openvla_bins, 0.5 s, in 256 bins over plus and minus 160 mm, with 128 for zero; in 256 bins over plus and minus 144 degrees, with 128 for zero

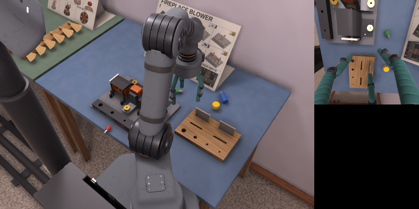R 106 -35 1088, 3 64 77, -13 -76 64, 93. Base. Camera 940, -3 -65 -76

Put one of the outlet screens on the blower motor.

170 168 119 127 121 120 190 128 128 128
